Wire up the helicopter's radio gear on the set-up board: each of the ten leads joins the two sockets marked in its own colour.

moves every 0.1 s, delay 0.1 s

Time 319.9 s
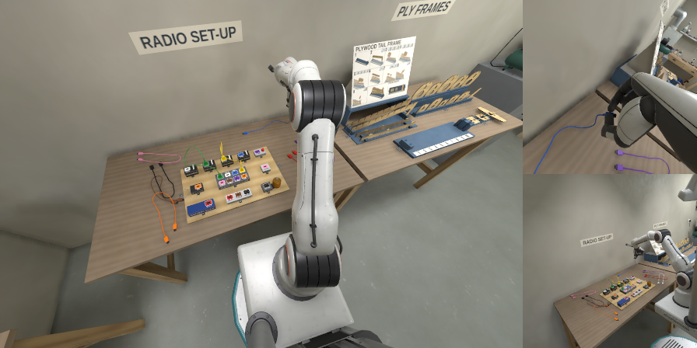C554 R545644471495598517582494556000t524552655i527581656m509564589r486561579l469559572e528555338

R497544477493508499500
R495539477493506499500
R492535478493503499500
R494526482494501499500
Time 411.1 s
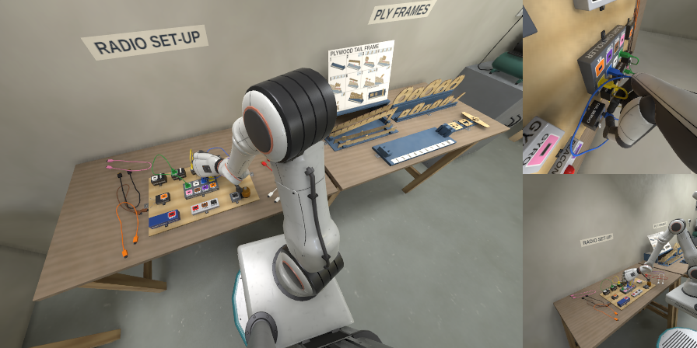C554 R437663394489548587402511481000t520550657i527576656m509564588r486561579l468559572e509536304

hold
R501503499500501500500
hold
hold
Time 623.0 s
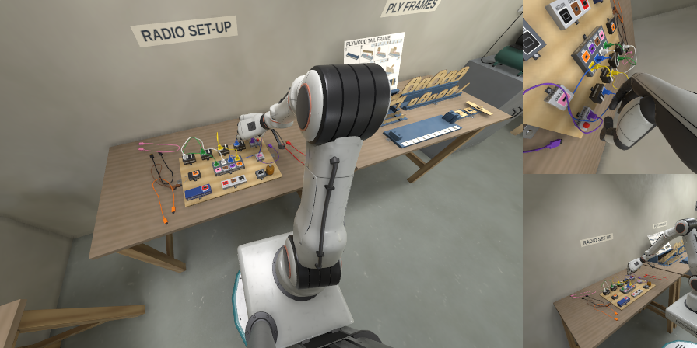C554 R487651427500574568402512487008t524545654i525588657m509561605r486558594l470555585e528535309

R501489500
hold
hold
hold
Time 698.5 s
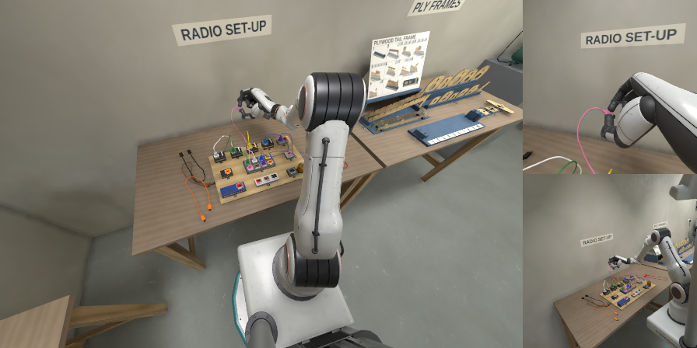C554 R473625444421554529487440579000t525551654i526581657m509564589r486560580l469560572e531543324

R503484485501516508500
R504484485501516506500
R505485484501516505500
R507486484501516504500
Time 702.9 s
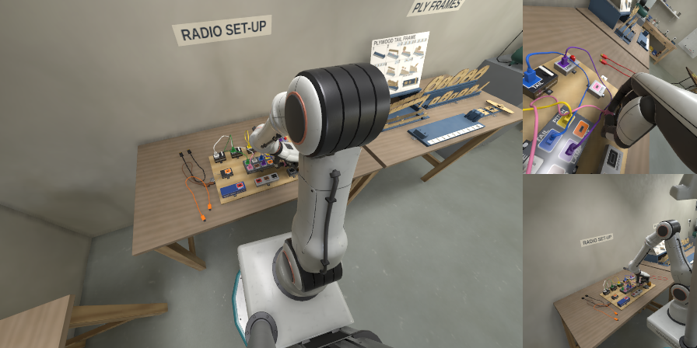C554 R530672391499600503592500540000t524551654i526581656m509564589r485561579l469560572e522533304

R501506499
R501504499
hold
hold
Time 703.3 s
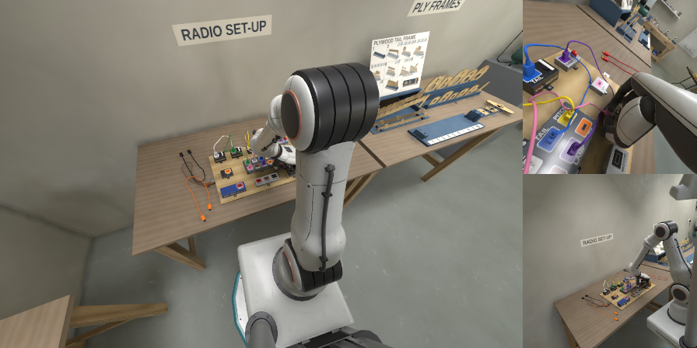C554 R530676391499600504592499540000t525550655i527580655m509564589r485561579l469560572e522534306

Rt501506498i501495498
Rt500502499i500498499
Rt500499500i500501500
Rt500498500
Rt500498500i500502500
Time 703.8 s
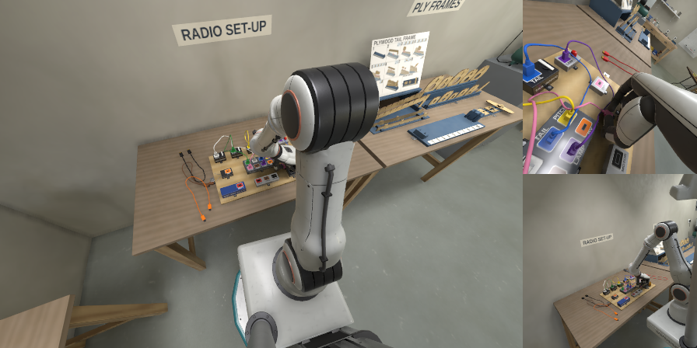C554 R530676391499600504592499540002t525549655i527581655m509564589r485561579l469560572e522534306

Rt500497500i500503500
Rt500496500i499504500
R500500500t500495500
Rt500496501
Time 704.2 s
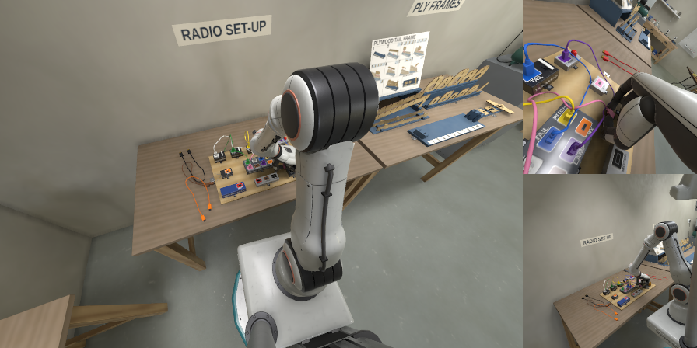C554 R530676391499600504592500540006t525546654i526584655m509564589r485561579l469560572e522534306

Rt500497501
hold
R500498499
R500495499
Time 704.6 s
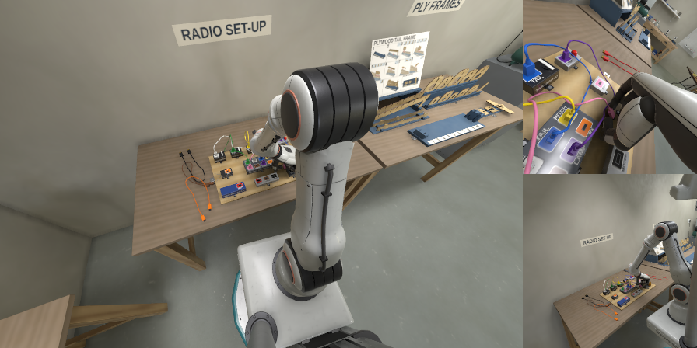C554 R530676391499600503592500540009t524544655i526585655m509564589r485561579l469560572e522534306

R501487500t500500501m500499503r500499502l500499502
R501479500t500502500i500501501m500499508r500498506l501498505
R501476499i500502501m500499508r500498505l501497508
R500478499t500502499i499502501m500500509r500498509l501499504
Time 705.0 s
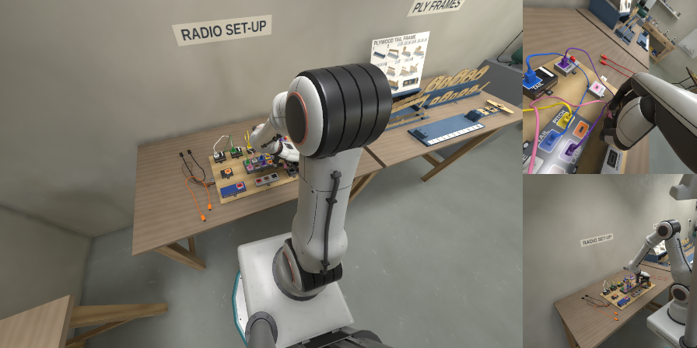C554 R530668391499600504592500540009t525544655i526586656m509563596r485559584l469557577e523532300

R500486500m500499508l501497505
Rm500498505r500499507l501498504
Rm500500503r500500503
Rm500501502r500500502l501500502
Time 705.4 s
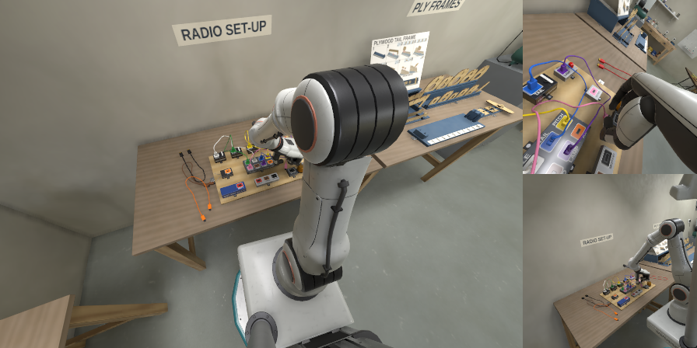C554 R529665391499600504592500540008t525545655i525588656m509561604r486557593l470555583e524531298

R501498499r500500501l501501502
R502489498502500501500r500500501
R501478498504499500500
R499468499507493493500
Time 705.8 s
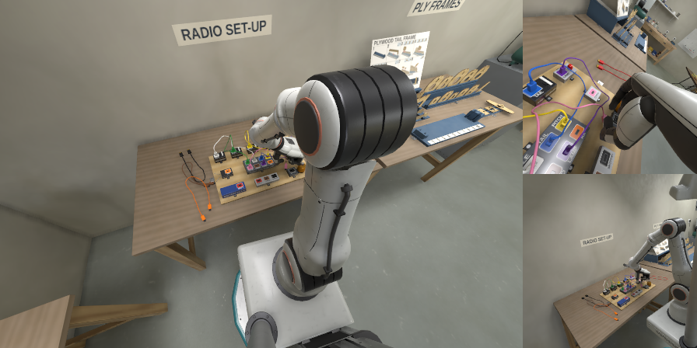C554 R530662391498600506592499540008t525545655i525588656m509562605r486557594l470556584e525531296

R498464499508487485500
R497469499508482480500
R496477500508480476500
R496483502508480474500
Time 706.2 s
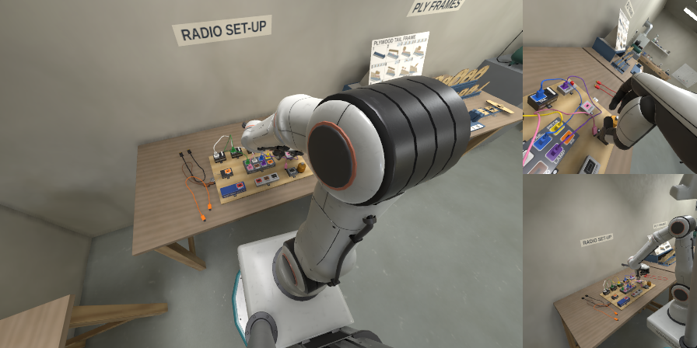C554 R530646392523595521574469559008t525545655i525588656m509562605r486557594l470556585e527529284

R496487506508481474500
R497489515509483474500
R497491525511485474500
R498494532513486479500
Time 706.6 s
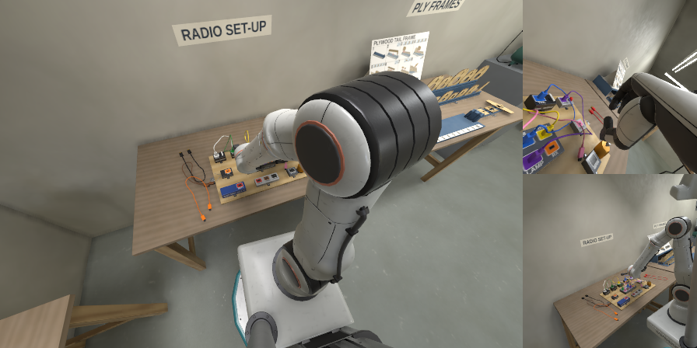C554 R530640398547579539543441568008t525545655i525588656m509562605r486557594l470556585e524529288

R500497535514486485500
R502500531513484490500
R502502523511483494500
R502502509509482494500
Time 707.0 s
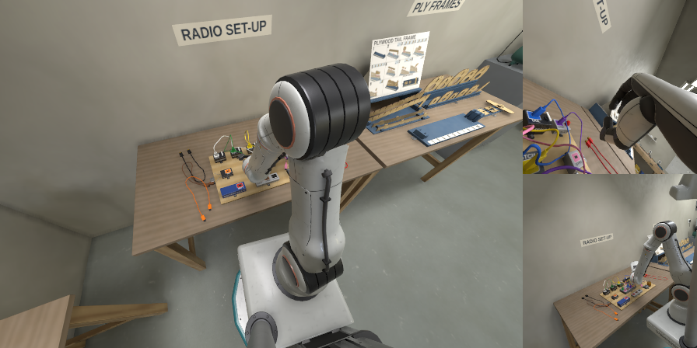C554 R530638413551559563514422562008t525545655i525588656m509562605r486557594l470556585e518534303

R502502499507483493500
R501502496505488496500
R501501498502495499500
hold
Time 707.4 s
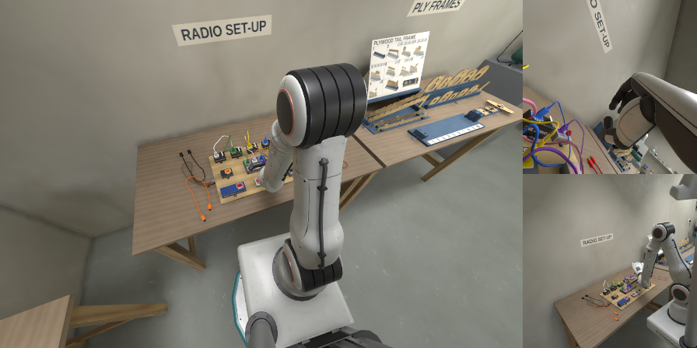C554 R530638414540550577496417556008t525545655i525588656m509562605r486557594l470556585e520536310

hold
R501501509501497501500
R502502519502494501500
R504503523502490500500
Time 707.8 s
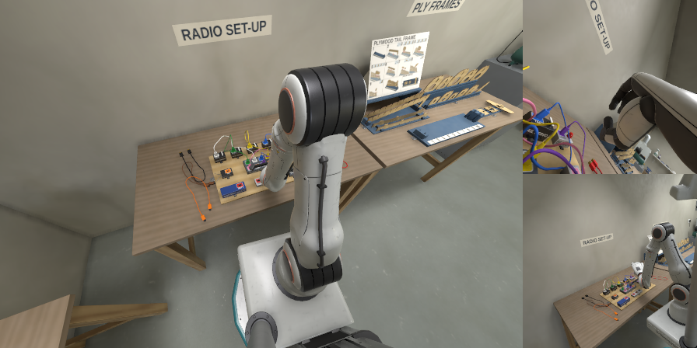C554 R530638418538549579495416555008t525545655i525588656m509562605r486557594l470556585e521537311

R503503521503486498500
R504503513504484496500
R504501504505483495500
R504500498505482495500
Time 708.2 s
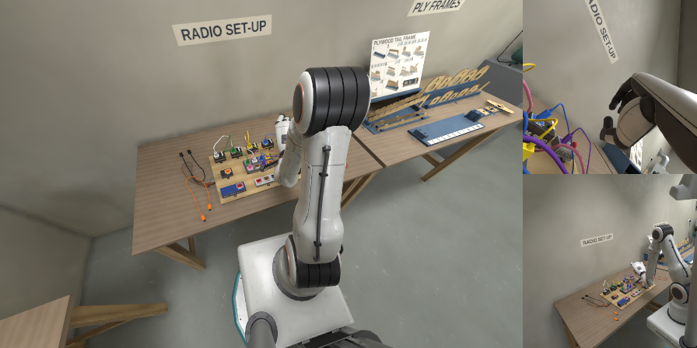C554 R530639426523544587480415548008t525545655i525588656m509562605r486557594l470556585e528540319

R503500495503482496500
R503499492501483498500
R504497488500484500500
R504495485497485502500
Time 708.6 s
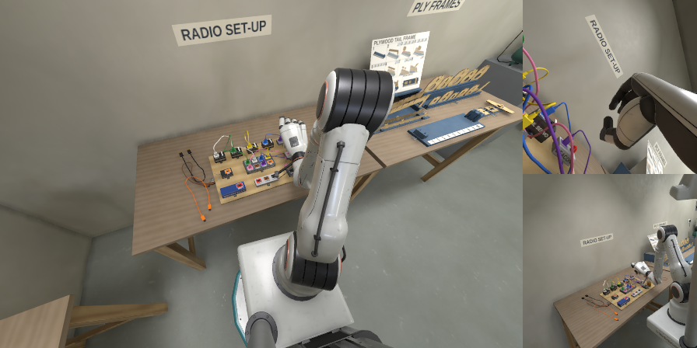C554 R530639424502540592465414538008t525545655i525588656m509562605r486557594l470556585e539542322

R504495484495486503500
R503494483493486502500
R503494483491487501500
R503494482490488500500
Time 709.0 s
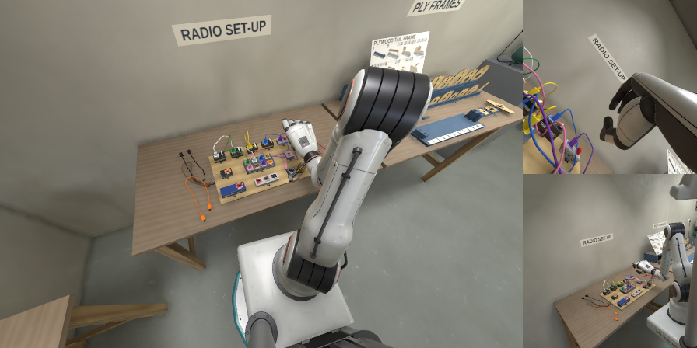C554 R530637417482546587459416536008t525545655i525588656m509562605r486557594l470556585e546539315

R502494483490488498500
R502495489492486495500
R502496495495484493500
R503497498496482491500
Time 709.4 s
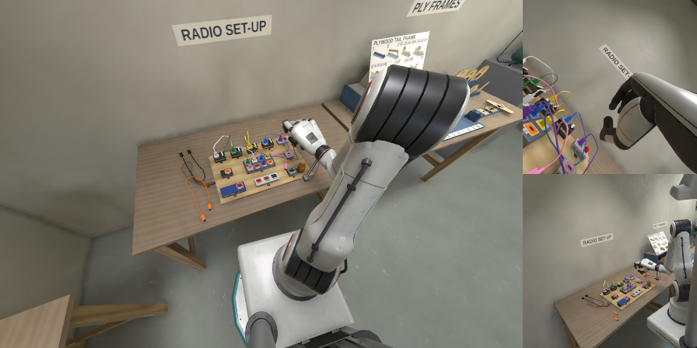C554 R531636410467559574445424536008t525545655i525588656m509562605r486557594l470556585e548535305

R502498498495480488500
R501498498495480486500
R501497498494481485500
R500497498493481484500
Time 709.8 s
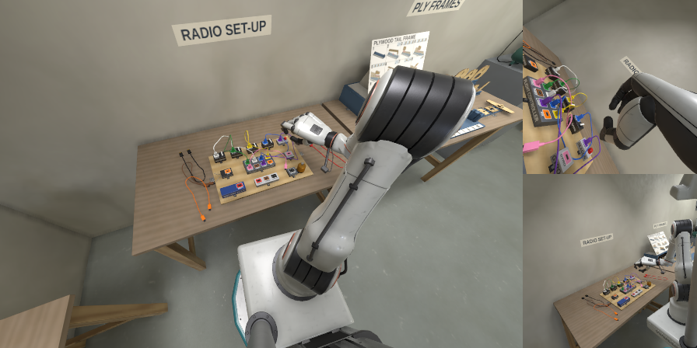C554 R531636409460571558423440521008t525545655i525588656m509562605r486557594l470556585e549535305

R499497498492481482500
R499499497491483480500
R498501497490485479500
R497504496487488479500
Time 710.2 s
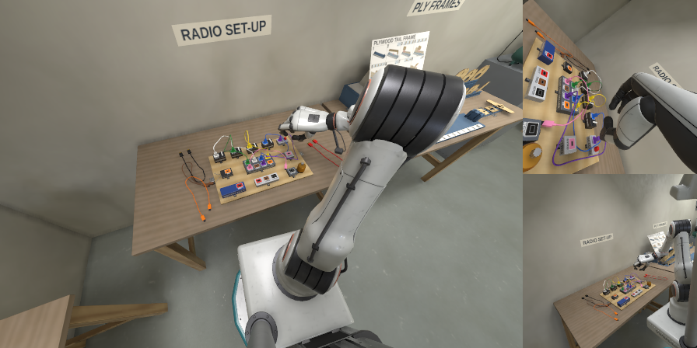C554 R531637407471588538406467504008t525545655i525588656m509562605r486557594l470556585e546535306

R497510496485491479500
R497524497483494480500
R497537497481497483500
R498544498483500489500
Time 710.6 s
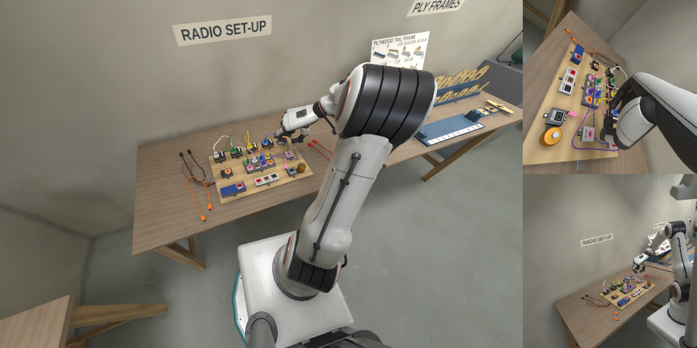C554 R531645405493599515400493499008t525545655i525588656m509562605r486557594l470556585e543537311

R500544499488501495500
R501535499493500499500
R500523499497500501500
R500511498
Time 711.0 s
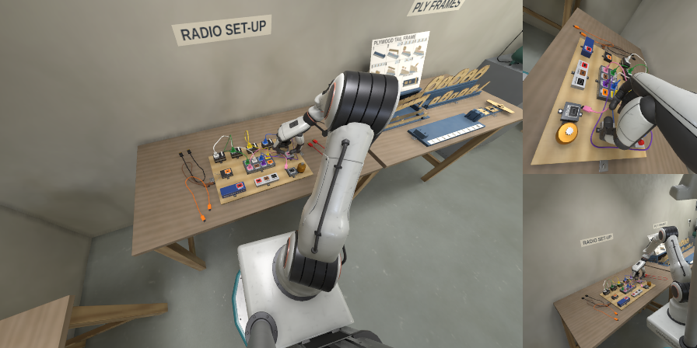C554 R532663403500600497400500499008t525545655i525588656m509562605r486557594l470556585e544545324

hold
R500498499500500500500
hold
hold
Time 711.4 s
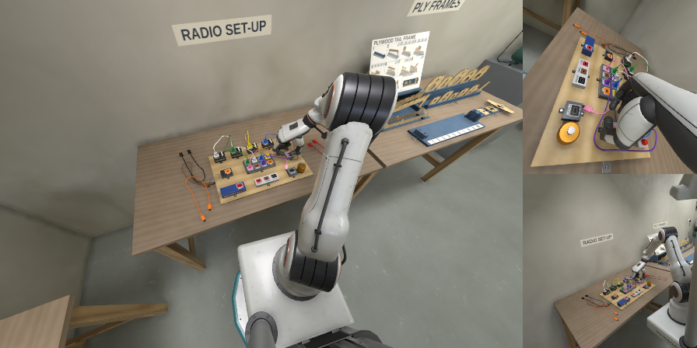C554 R532665403500600496400500500008t525545655i525588656m509562605r486557594l470556585e544546326

hold
hold
R499499499
hold
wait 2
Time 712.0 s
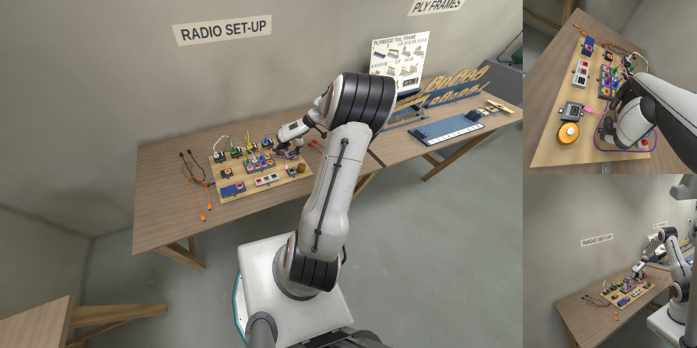C554 R531665403500600496400500499008t525545655i525588656m509562605r486557594l470556585e544546326

R499504486497493500500
R498510474494487499500
R498515475494486499500
R499516481494487499500
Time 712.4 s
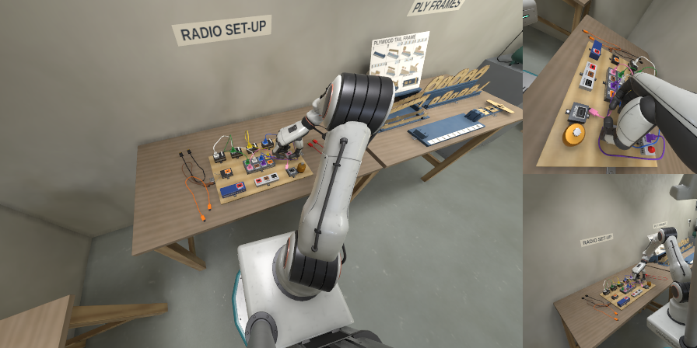C554 R531667398501600492401500490008t525545655i525588656m509562605r486557594l470556585e544547327

R499517488496491500500
R499517493498496500500
R500514495i500500501
R500511497
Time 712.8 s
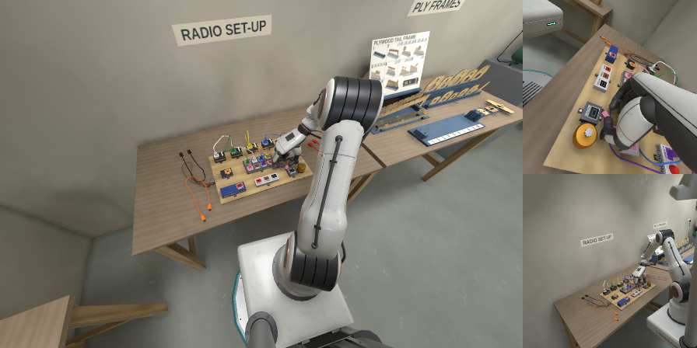C554 R531674392503599487403500476007t524546654i525588656m509562605r486557594l470556585e543550332

hold
R499508497
Rt500498505
hold
Rt500497506
R499503496i500499499
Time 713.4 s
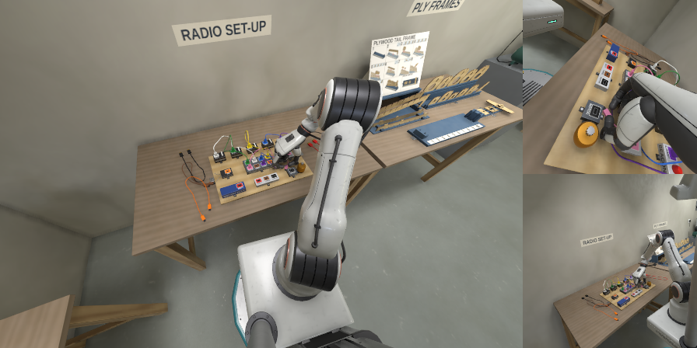C554 R531675392503599487403500476007t525547651i525588657m509562605r486557594l470556585e543551333

R500499495t499497506
R502500494t500496506i500499499
R503503494t501496505i500499500
R502507495
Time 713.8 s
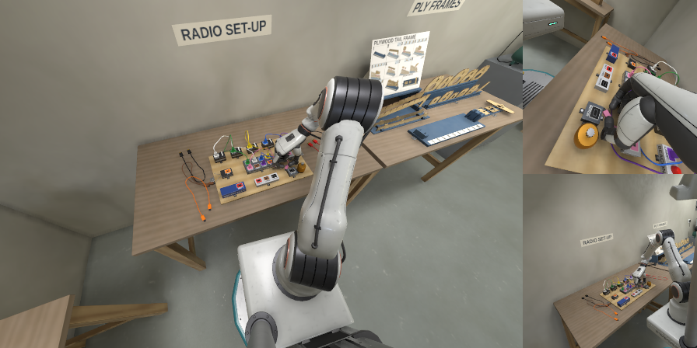C554 R531674391503599487403500476008t523546656i525588656m509562605r486557594l470556585e543550331

R501506498t501501499
R500506498t501500499
hold
hold
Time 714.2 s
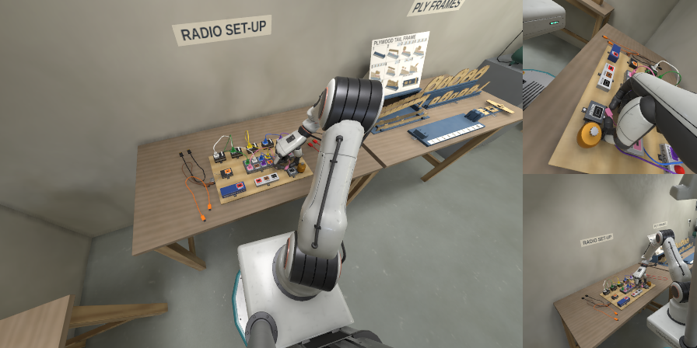C554 R532676391503599487403500476009t524545655i525587656m509562605r486557594l470556585e544550332

hold
Rt500505500i500501501
hold
Rt500500499
Rt500503498i500497499m500500499r500500498l500500499
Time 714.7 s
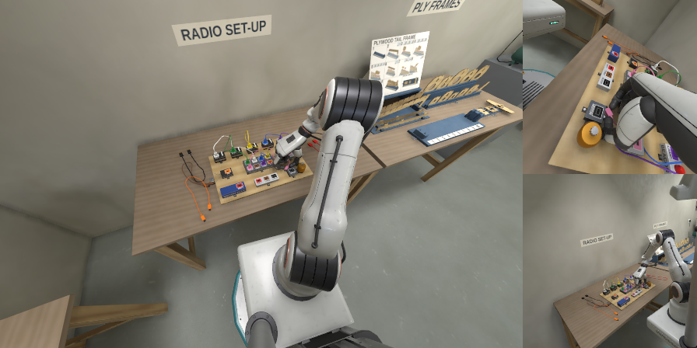C554 R532676391503599487403500476008t524546655i525588656m509562605r486557594l470556585e544550332

Rt501506497i501494498m500499495r500500496l500500496
Rt501508497i501492497r500500496l501500496
R500501498i501493498m500500495r500500496l501501496
R500498497m500500495r500500496l501501496
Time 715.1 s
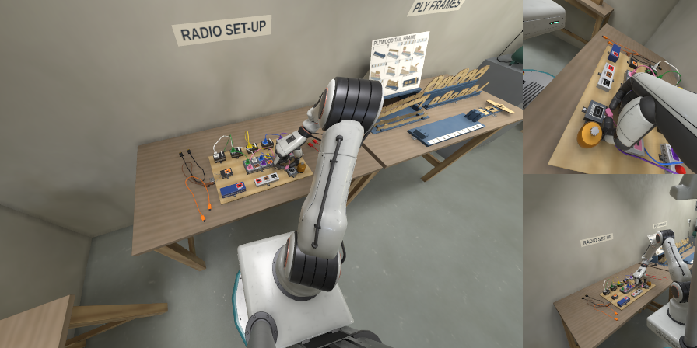C554 R532676391503599487403500476007t524545654i525586655m509562600r486557589l470556580e544550332

R500494497r500501496
R500489498t501509497m500500496r500501496l500501497
R500483498i501493497m500500496r500501496l500501497
R500479499m500500496r500501496l500501497
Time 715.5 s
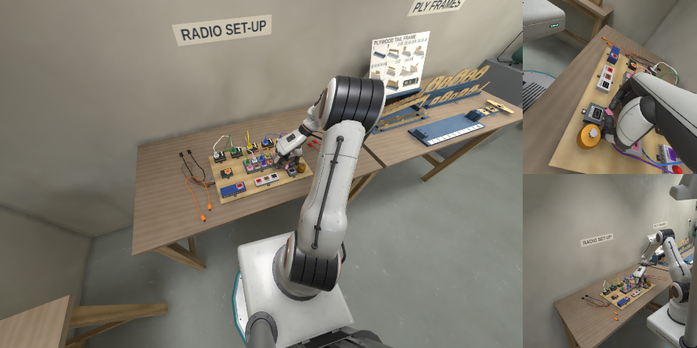C554 R532672390503599487403500476004t524549653i525586657m509562594r486558584l470558576e543548330

R500478499i501492496m500501496r500501496l500501497
R500479500t501505499i501495498m500501497r499501497
R500485500t500502500i500498500m500502498r499502498l500501498
Rt500501501m500502498
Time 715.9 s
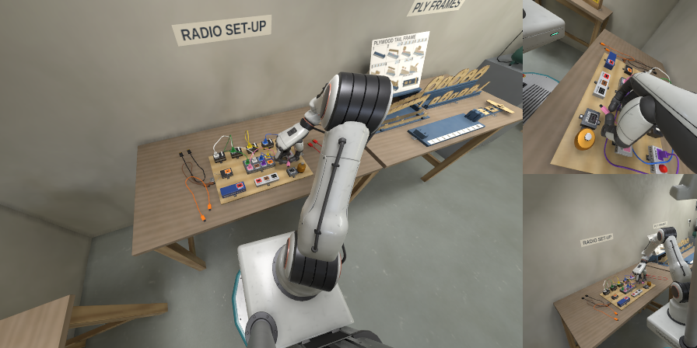C554 R532663391503599487403500476000t525553652i526580654m509563590r486559580l469559573e542546326

Ri500499501m500501499r500502499
Rm500500501r500501500l501500500
Rt500502500i500498500l501499501
Rm500499502r500500501
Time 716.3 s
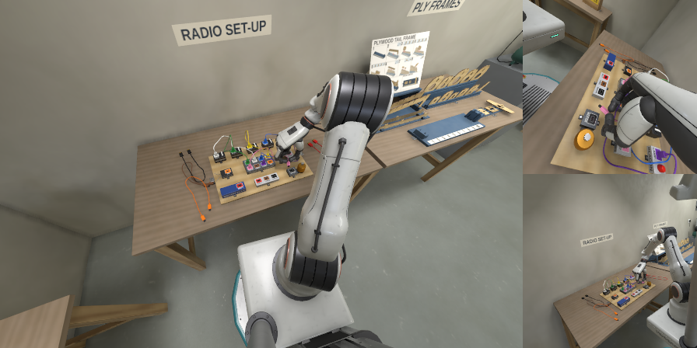C554 R532663390503599487403500476000t525554653i526580655m509564590r486560580l469559572e542546326

Rt500502500
Ri500498500
hold
R498502500501501500500t500502500i501497499l501500501
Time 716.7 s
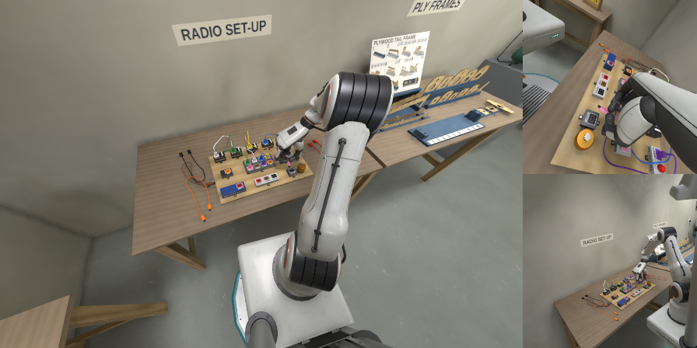C554 R532663390503599487403500476000t525554653i526580656m509563591r486560581l469559573e542546326

R495507502503503500500
R492511504504505501500
R491513505505506501500t500503499i500496498
R491513505505506501500
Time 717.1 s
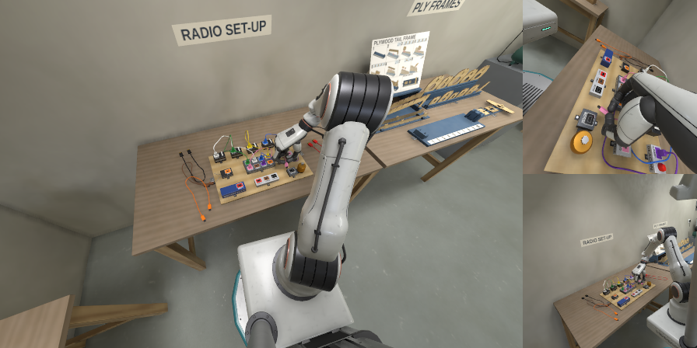C554 R528668393502600491401500483000t525555654i526579656m509563591r486560581l469559574e542546326

R491512504505506501500m500501499l500500499
R493511503504504501500t501504498i501496498r499501499
R497511501t500503499i500497499
R500511500t500504499i500498500
